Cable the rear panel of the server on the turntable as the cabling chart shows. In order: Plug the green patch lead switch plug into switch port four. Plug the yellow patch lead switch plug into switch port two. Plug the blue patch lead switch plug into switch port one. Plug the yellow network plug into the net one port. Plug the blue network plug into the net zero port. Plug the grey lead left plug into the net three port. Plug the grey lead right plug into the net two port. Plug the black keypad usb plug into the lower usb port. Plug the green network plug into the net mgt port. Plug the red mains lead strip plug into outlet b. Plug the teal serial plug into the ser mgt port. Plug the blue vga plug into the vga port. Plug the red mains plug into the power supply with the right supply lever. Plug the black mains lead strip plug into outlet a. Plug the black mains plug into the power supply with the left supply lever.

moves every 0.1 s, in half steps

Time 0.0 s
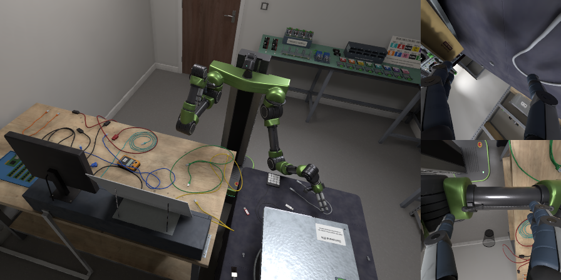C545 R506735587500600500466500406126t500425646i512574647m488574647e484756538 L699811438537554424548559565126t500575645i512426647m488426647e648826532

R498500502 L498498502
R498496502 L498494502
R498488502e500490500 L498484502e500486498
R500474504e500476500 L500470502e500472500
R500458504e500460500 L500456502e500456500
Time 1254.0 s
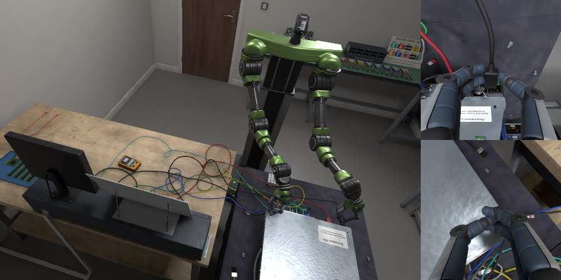C545 R607789411462582456427502568000t500506637i512494641m488489633e596743531 L708792409496599485593499463020t500519645i512482646m488483646e690749508

L508506485
L508504483500502498500
L506504485500502498500
L505504489i500518493
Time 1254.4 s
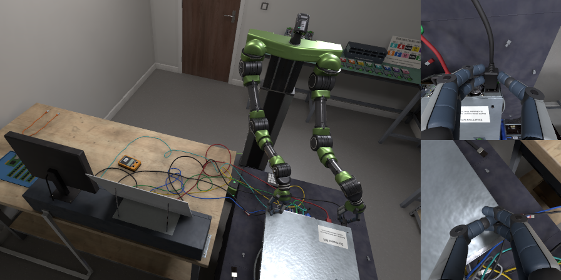C545 R607789411462582456427502568000t500506637i512494641m488489633e596743531 L709792407496599486593498462020t500519645i512482646m488483646e690748506

L503504492
hold
Lt500474487i500521491m500521491
Lt500471486i500524490m500523490
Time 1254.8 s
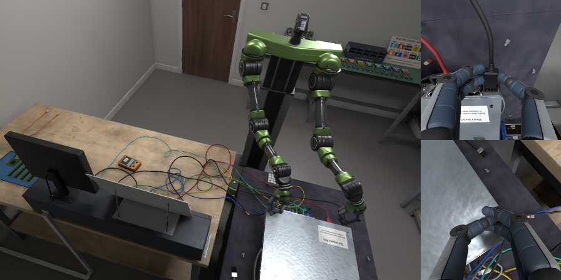C545 R607789411462582456427502568000t500506637i512494641m488489633e596743531 L709792406497599486592498462020t500519645i512482646m488483646e690747506

Lt500468483i500526488m500526488
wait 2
L500502496500502500500
L497502494500504500500
L497504492
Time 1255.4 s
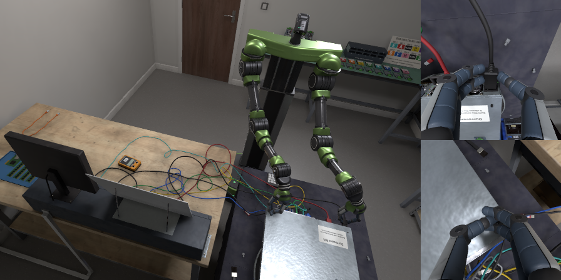C545 R607789411462582456427502568000t500506637i512494641m488489633e596743531 L709792406496599486592498461019t500519645i512482646m488483646e690747506

L497508490
L497510488
hold
hold
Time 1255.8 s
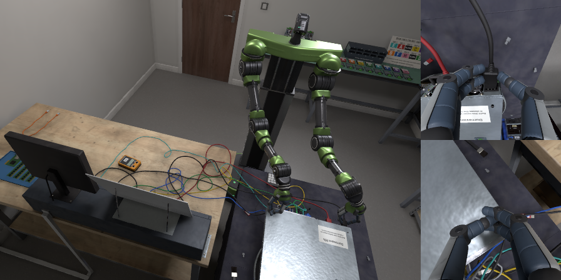C545 R607789411462582456427502568000t500506637i512494641m488489633e596743531 L709793405496599486592498460019t500519645i512482646m488483646e690747505

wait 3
L501502494
L503500494
L505498493
L505496493
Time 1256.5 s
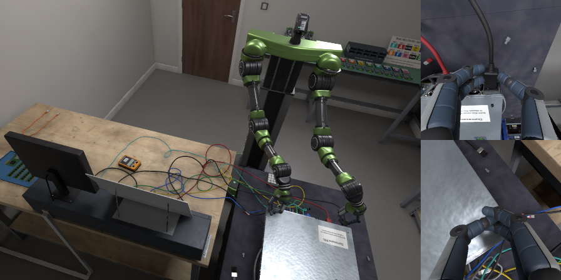C545 R607789411462582456427502568000t500506637i512494641m488489633e596743531 L709793405496599486592498460019t500519645i512482646m488483646e690746505

L505496493
Lt500473487i500522491m500522491
L501500494496496500500t500475488i500521491m500521491
L501504496490492503500t500473486i500524489m500524489
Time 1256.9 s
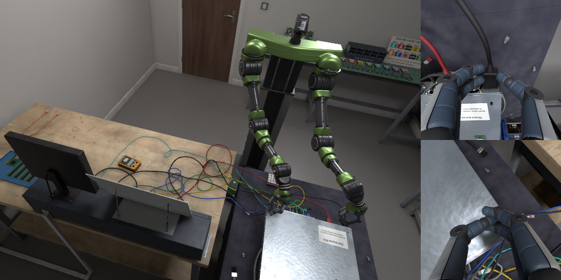C545 R608789411462582457427502568000t500506637i512494641m488489633e596743531 L709792405496599485592498461017t500516644i512483645m488482647e691746505

L500506496489488507500t500472485i500525489m500528487
L500508496487486510500i500525488m500529486
L497506494487486508500
L497508494488488503500
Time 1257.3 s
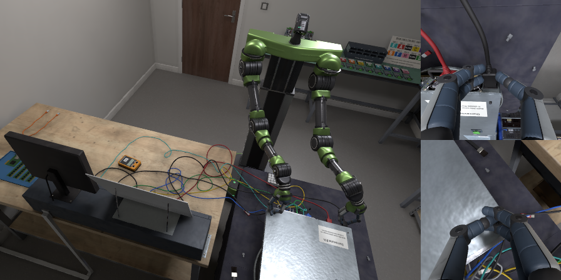C545 R608789411462582457427502568000t500506637i512494641m488489633e596743531 L709792405493597479594500467017t500516644i512482646m488481647e691748507

L495508495490492499500
hold
L497506494
Lt500473486i500523489m500530485
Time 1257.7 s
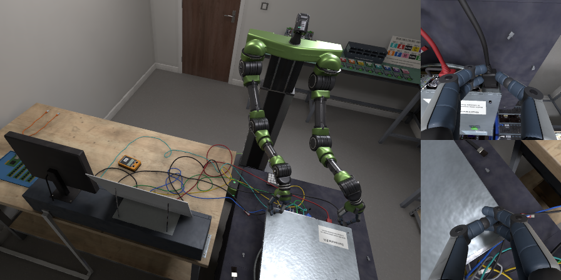C545 R608789411462582457427502568000t500506637i512494641m488489633e596743531 L708793404494596474595498470015t500516644i512485644m488481647e690750509

L499504494t500476489i500519492m500528487
Lt500473486i500521490m500531485
hold
hold
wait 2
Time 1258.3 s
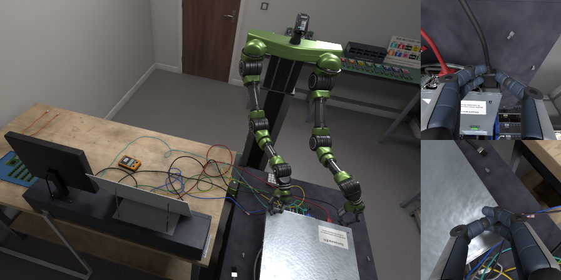C545 R608789411462582457427502568000t500506637i512494641m488489633e596743531 L708793404494596474595498470015t500516644i512485645m488481647e690750509

L503504496496510500500
L507506495494520503500
L507506495494520503500
L505504493496514502500t500475488i500519492m500529486
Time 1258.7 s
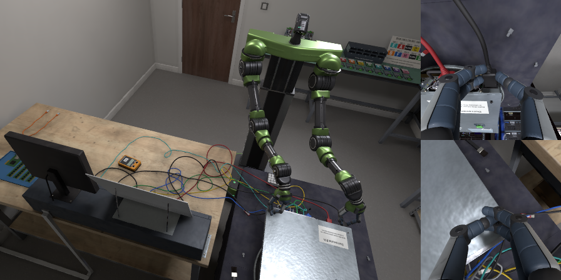C545 R608789411462582457427502568000t500506637i512494641m488489633e596743531 L709793404490596472592498462015t500516644i512485645m488481647e691752510

L501504492m500530485
L499504488t500473486i500521490m500531484
R494544503 L496502486
L496502484
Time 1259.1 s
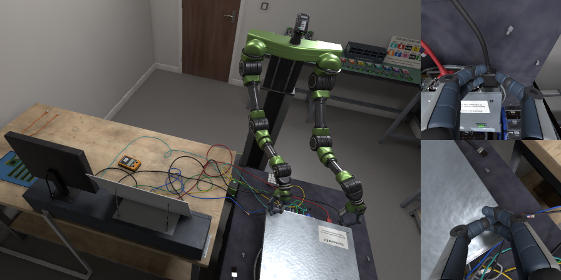C545 R608789411462582456427502568000t500506637i512494641m488489633e596743531 L709794403489595472592499460015t500516644i512485645m488481647e692752510

R494544501 L496502484
L496502484
R492544501 L496502480
L495502478
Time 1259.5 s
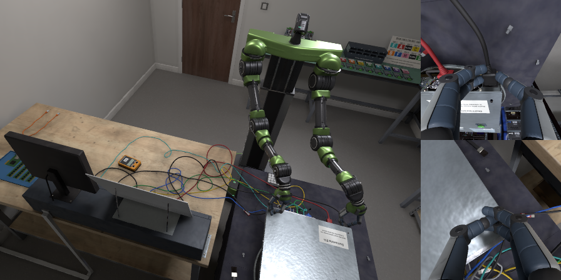C545 R608789412462582456427502568000t500506637i512494641m488488633e596742531 L709794402490596473592499460015t500516644i512485645m488481647e692750509

R490542499 L493502477
R488542498 L491502477
R485542496 L489502477i500520491
L489502475
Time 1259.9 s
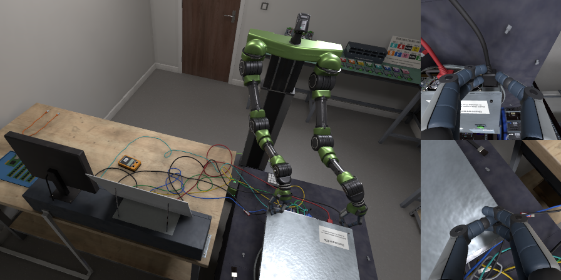C545 R608789412462582457427502568000t500506637i512494641m488487633e596743531 L710794402490596474592499460015t500516644i512485645m488481647e692749508

Lt500471484i500521491m500528488
hold
hold
hold
R485542496 L488502481
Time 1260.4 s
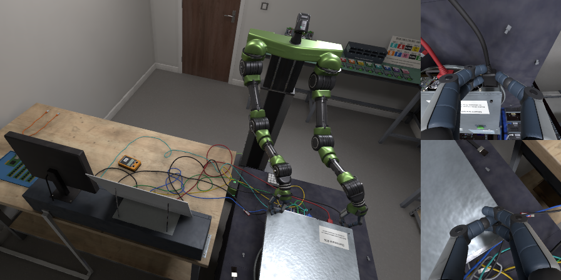C545 R608789412462582456427502568000t500506637i512494641m488487632e596742531 L710794402490596474591499459015t500516644i512485645m488481647e692748507

R487542496 L488502487
L489502491
R490542497 L491502491
L491502491
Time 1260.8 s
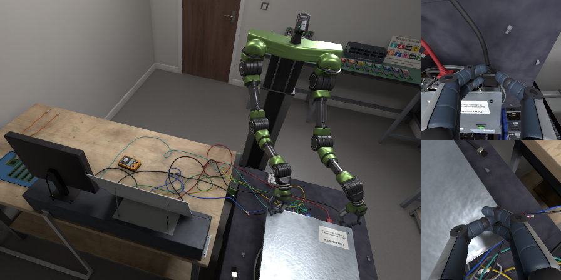C545 R608789412462582456427502568000t500506637i512494641m488487632e596743531 L709794402490596474591499459015t500516644i512485645m488481647e692750508

L493502491
hold
hold
hold
L493502495t500477488i500516493m500522491
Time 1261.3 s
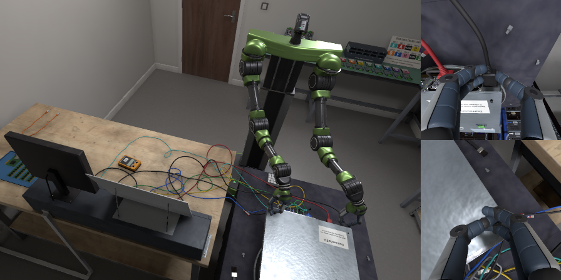C545 R608789412462582456427502568000t500506637i512494641m488487632e596743531 L709794402490596473591499460015t500516644i512485645m488481647e692750509

L496502500t500492497i500506498m500508498
Lt500501500i500499500m500499500
Lt500502500i500498500m500498500
Lt500503500i500496500m500497500
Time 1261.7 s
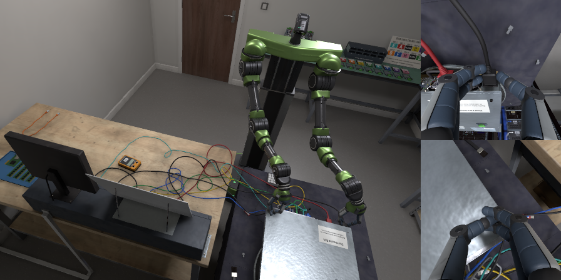C545 R607789411462582456427502568000t500506637i512494641m488487633e596743531 L709793403490595472592498460020t500518644i512484645m488478647e692751510

Lt500504500i500496500m500497499
L500498500t500510501i500488501m500492499
L500492502t500509501i500486501m500494499
L503484508t500507501i500490502m500496500
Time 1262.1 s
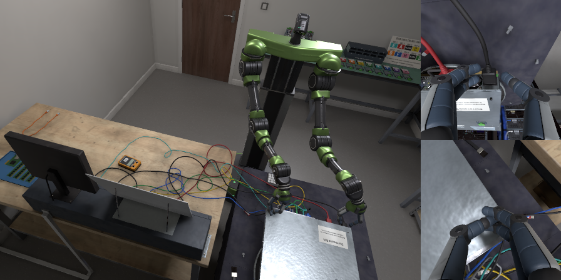C545 R607789411462582456427502568000t500506637i512494641m488487633e596743531 L709792403490595472592498460038t500527645i512472646m488472646e692752510

L506472513i500496501
R500532504 L509446525i500500501
R501522506502502502500 L515418538t500501500i500501500
R503508508 L518398548
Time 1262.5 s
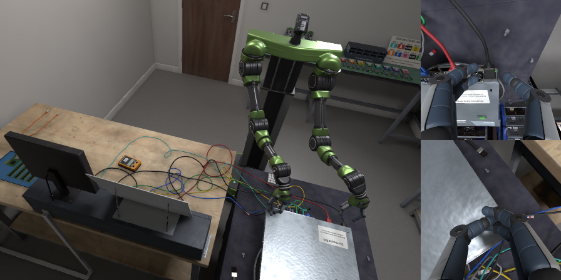C545 R607789411462582457427502568000t500506637i512494641m488487633e596743531 L711783408490595472592498460041t500529645i512471647m488471647e692754512

R503490508500500502500 L519394552
R503454508m500493500 L513420543
R501422508 L507450527
R501420506m500491496
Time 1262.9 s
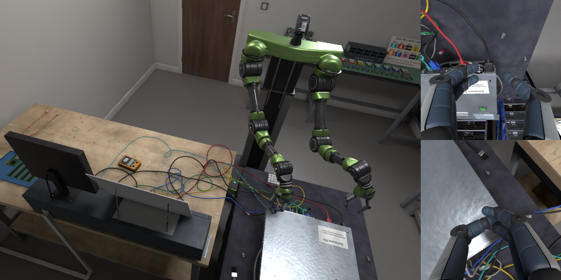C545 R608783411462582457427502568000t500506638i512494641m488488638e596745532 L713772413490595472592498460042t500530645i512471647m488471647e694755514

R499444506m500491495
hold
Rt500512492i500488493m500496498
R498498502t500508495i500493496m500499500
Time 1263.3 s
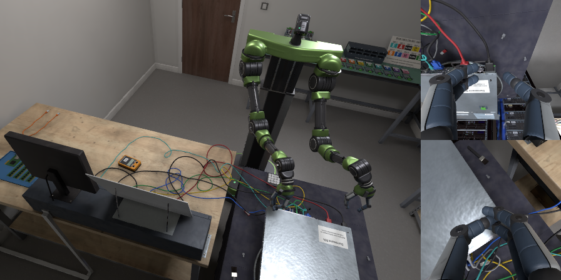C545 R608778412461581457427501568000t500505638i512494642m488488638e597744532 L713771414490595472592498460042t500530645i512471647m488471647e694755514

Rt500503499i500497499m500504503
Rt500497502i500502501m500508505
Rt500492504i500506504m500511507
Rt500490505i500508505m500513508 L497496504
R497498504t500490504i500509505m500512507 L495496507
